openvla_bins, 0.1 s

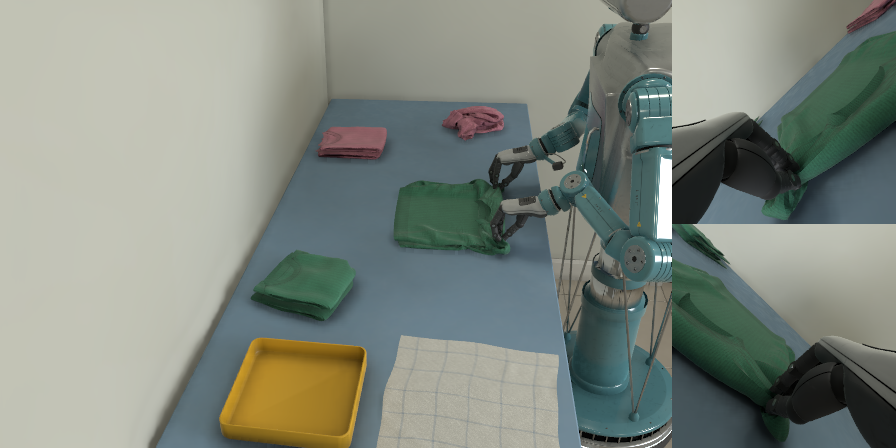R 462 -113 1954, -30 78 54, -94 -34 -2, 0, tips 15 36 125, 22 51 126, 4 49 127. L 417 28 1724, -30 79 54, 94 34 2, 0, tips 15 -38 125, 22 -51 126, 5 -50 126. Base. Camera 966, -4 -86 -52

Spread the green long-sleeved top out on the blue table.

130 130 128 128 128 128 0 128 128 128 128 128 128 128 128 128 131 130 129 128 128 128 0 128 128 128 128 128 128 128 128 128 128 128 128
